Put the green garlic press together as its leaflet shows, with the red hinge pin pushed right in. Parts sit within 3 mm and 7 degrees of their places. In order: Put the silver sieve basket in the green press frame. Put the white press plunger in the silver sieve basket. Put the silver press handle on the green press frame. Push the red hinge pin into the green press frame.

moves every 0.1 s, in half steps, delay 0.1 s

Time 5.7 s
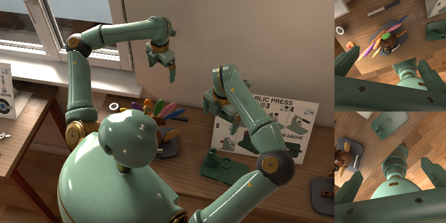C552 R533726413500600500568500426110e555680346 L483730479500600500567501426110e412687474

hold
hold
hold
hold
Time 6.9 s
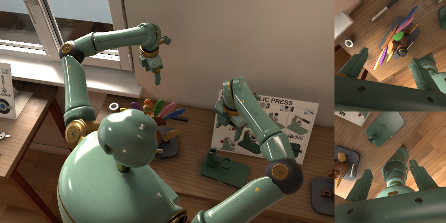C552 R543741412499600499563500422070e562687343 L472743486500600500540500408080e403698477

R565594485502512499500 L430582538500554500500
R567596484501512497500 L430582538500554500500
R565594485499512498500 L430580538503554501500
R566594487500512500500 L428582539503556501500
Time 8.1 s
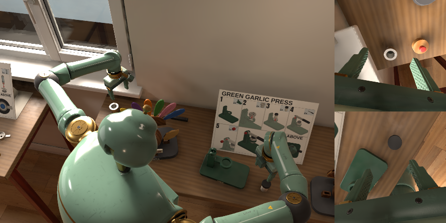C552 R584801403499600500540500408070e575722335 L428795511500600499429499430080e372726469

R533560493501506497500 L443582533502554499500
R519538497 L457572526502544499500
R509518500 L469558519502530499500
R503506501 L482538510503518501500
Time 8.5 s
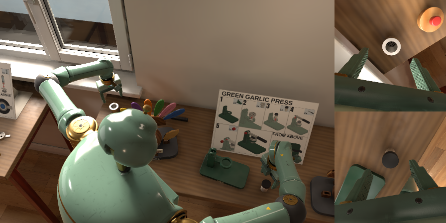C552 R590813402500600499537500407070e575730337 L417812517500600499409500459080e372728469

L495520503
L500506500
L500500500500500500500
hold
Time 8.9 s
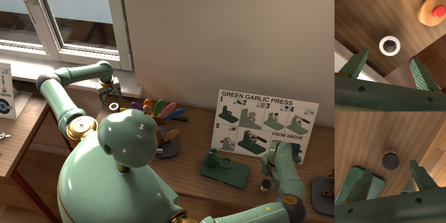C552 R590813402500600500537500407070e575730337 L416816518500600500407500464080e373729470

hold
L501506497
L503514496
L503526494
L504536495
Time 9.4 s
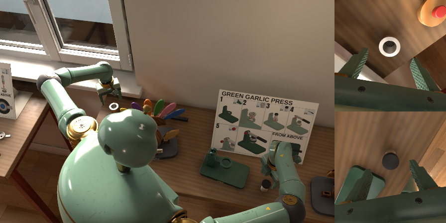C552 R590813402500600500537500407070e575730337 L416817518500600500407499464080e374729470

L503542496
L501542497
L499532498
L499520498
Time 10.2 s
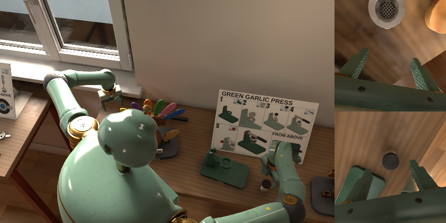C552 R590813402500600500537500407070e575730337 L416828517500600500407500464080e379731473

L497496490497502499500
L492492477496504500500
L486484458491508500500
L478478439487514500500
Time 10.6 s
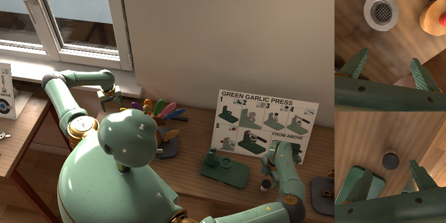C552 R590813402500600500537500407070e575730337 L415827514499600497406499466080e377731472

L472472420482518501500
L469468405480520502500
L467466397478522501500e446492452
L466466396475522500500e449496448
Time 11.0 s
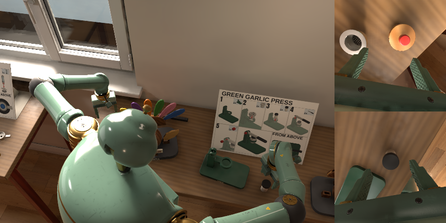C552 R590813402500600500537500407070e575730337 L410821497498599486402495479080e367729465

L468468395474522498500e454496452
L473468396476520497500e461492453
L480474392476522497500e465494457
L486478391473522497500
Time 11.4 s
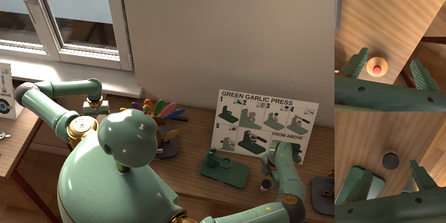C552 R590813402500600500537500407070e575730337 L404815476496595471400494495080e357727454

L495488395472522495500
L500496404474520494500
L503504423479516495500
L503510443485512497500
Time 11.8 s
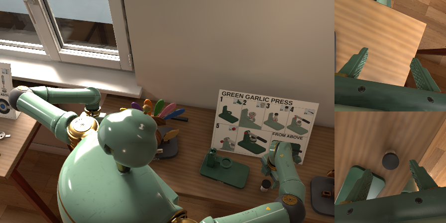C552 R590813402500600500537500407070e575730337 L403813456494589455401498511080e353726449

L502512467489508497500
L501508486495502498500
L500504496
hold
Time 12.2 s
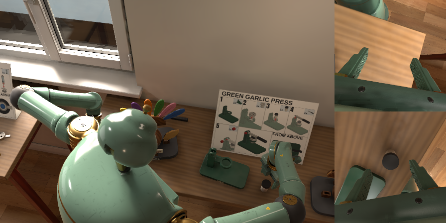C552 R590813402500600500537500407070e575730337 L403815450493586450401500515080e354726450

hold
hold
L499496507503498501500
L499492519508494502500
L500486537514488504500e491500487
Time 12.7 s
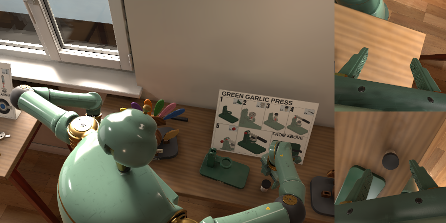C552 R590813402500600500537500407070e575730337 L403815450493587451401500515080e354726450

L499480553519484506500e490500485
L500474571526478506500e489500483
L499470582531474506500e493498488
L507470587530472504500e499500498
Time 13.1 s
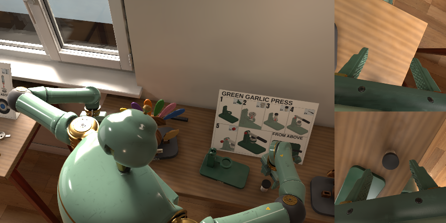C552 R590813402500600500537500407070e575730337 L403811461494592462400495503080e352726447

L516474587527474503500e509502513
L534482586523478501500e523506533
L546494584521482500500
L562508580519482501500
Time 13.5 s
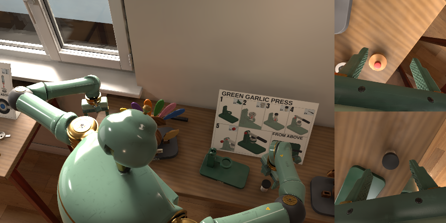C552 R590813402500600500537500407070e575731337 L407806479498598480402494483080e354726450

L569520572519484501500
L569528565518484499500
L565532556517486498500
L550532541512488498500
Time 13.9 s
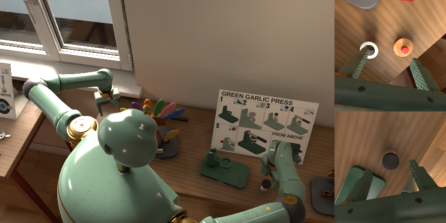C552 R590813402500600500537500407070e575730337 L420809495499600493405497470080e365727462

L536528528511492499500
L519520515
L507512505
L500506500
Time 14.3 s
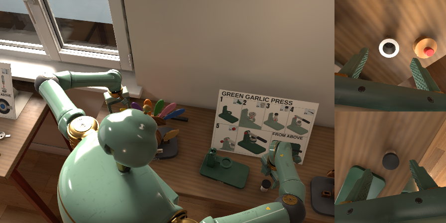C552 R590813402500600500537500407070e575730337 L428815502500600500407500464080e372729469

L499502498
hold
hold
L499506498
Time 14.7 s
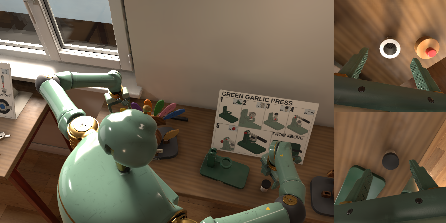C552 R590813402500600500537500407070e575730337 L428816502500600500407500464080e373729469

L499514498
L500526500
L500536500
L500542500
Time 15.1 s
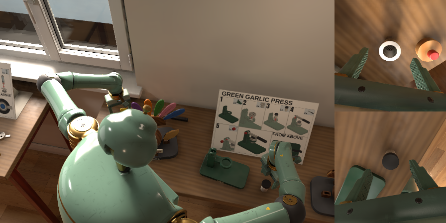C552 R590813402500600500537500407070e575730337 L428820502500600500407500464080e374729470

L500542500
L498532501
L497520499
L499508498
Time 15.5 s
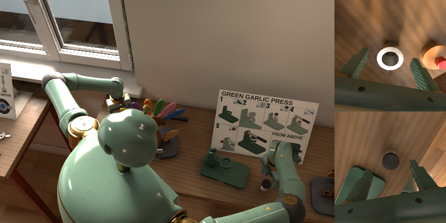C552 R590813402500600500537500407070e575730337 L428828502500600500407500464080e377731472

hold
hold
hold
L500500500500498500460
L500500500500498500460
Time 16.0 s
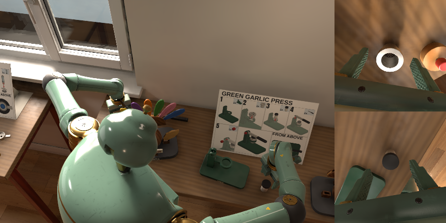C552 R590813402500600500537500407070e575730337 L428828502500600500407500464080e377732472

L499500498500500500460
L499498498500500500490
R499502498 L499494498500500500490
R499508498 L500488500500500500490
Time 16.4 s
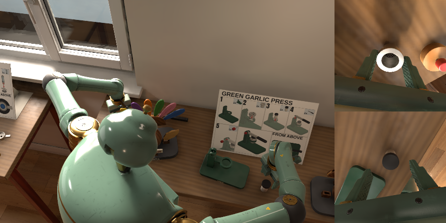C552 R590813402500600500537500407070e575730337 L428828502500600500407500464047e378732472

R499520498 L502474499
R499532498 L507456496
R497540499 L517436493
R498542501 L530420488
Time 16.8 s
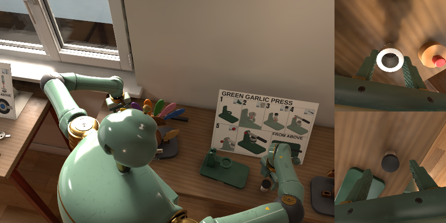C552 R590817402500600500537500407070e574733338 L429823502500600500407500464047e376730471

R499536498 L541410482
R501524497 L549402480
R499512498 L552400478
L554398477
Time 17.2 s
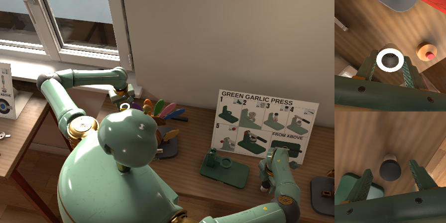C552 R590825402500600500537500407070e573737339 L437805499500600500407500463047e374728470

R500502500 L554400477
R500500500 L556400478e533478523
L556400477e538472525
L556398477e546470525
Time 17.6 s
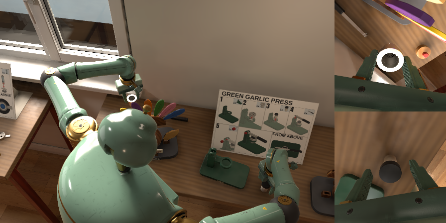C552 R590825402500600500536500407070e573738340 L448785494500600500407500464047e379725473

Re502500499 L556400477e549466523
L556400478e554458520
L559408475
L564422467
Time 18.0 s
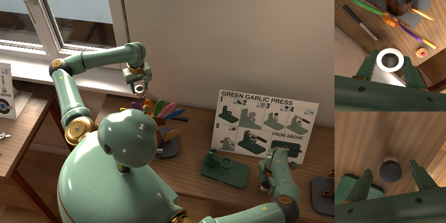C552 R590825402500600500537500407070e573738340 L459764490500600500407500463047e389718478

L573446458
L585468451
L593484445
L595492441499500498500
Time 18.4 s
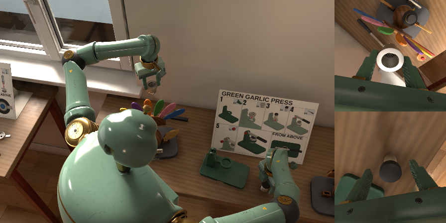C552 R590825402500600500537500407070e573738339 L475752482499600500407500464047e404709481

L596496438
L598498437
L599500439
L599500439
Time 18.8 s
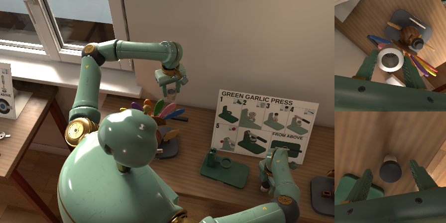C552 R590825402500600500537500407070e573738339 L495751469499600500407499464047e424704481

L595502441
L592510438
L582526442
L574546444
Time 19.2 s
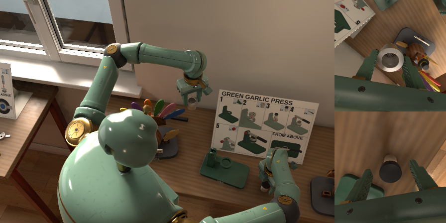C552 R590825402500600500537500407070e573738339 L515751457499600500407499464047e445701475

L564566447
L556580449
L550588450
L549592448
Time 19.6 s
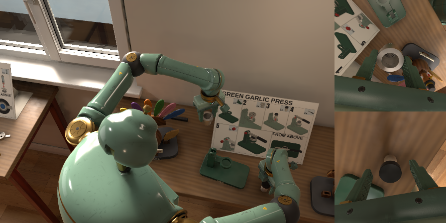C552 R590825402500600500537500407070e573738339 L529764445499600500407499464047e461708469

L549592448
L549592448
L548588451
L548588451e549554448
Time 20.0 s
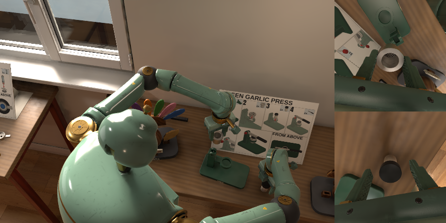C552 R590825402500600500537500407070e573738339 L539783435499600500407499464047e473720462

L543580458
L532568467
L521552480
L510534492
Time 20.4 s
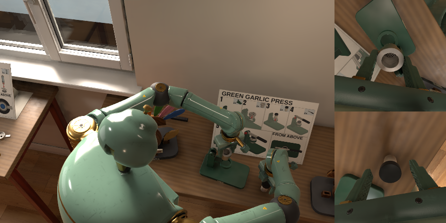C552 R590825402500600500536500407070e573738340 L548799425499600500407499464047e482730451

L504522498
L500512500
hold
hold
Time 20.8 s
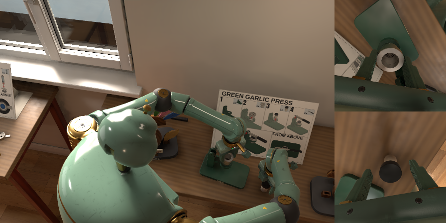C552 R590825402500600500537500407070e573738340 L550805424500600500407500464047e483734449

hold
hold
hold
L497498499
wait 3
L500500500
L499502503
L500504504
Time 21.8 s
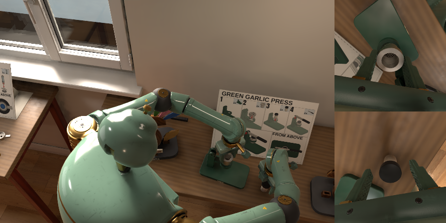C552 R590825402500600500537500407070e573738340 L549805424500600500407500464047e483734449

L501506506
L500508504
L499508503
L498508501
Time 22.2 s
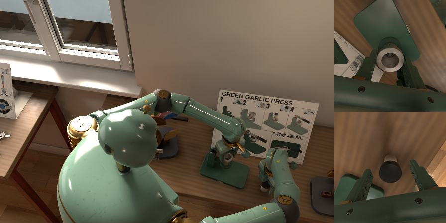C552 R590825402500600500537500407070e573738340 L550806425500600500407500464047e483735449

L500508500
L499510498
L499510498
L497510499
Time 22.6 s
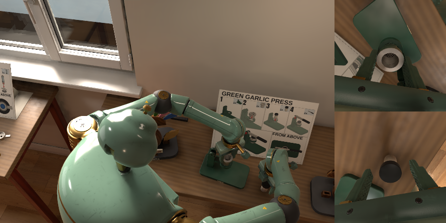C552 R590825402500600500537500407070e573738340 L550809426500600500407500464047e483737448

L498508501
L500508500
L500510500
L499510498
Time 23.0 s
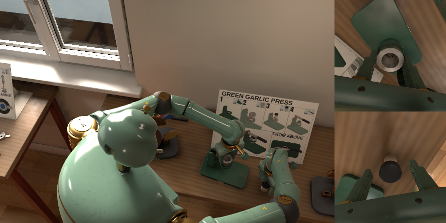C552 R590825402500600500537500407070e573738340 L550811426500600500407500464047e483738448

L499510498
L499510498
L499510498
L500508500
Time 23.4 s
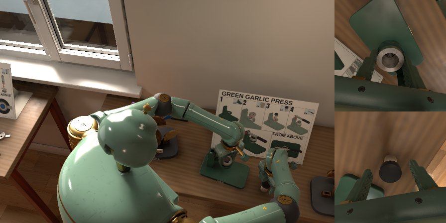C552 R590825402500600500537500407070e573738340 L550813426500600500407500464047e483740447

L498506501
L498504501
hold
hold
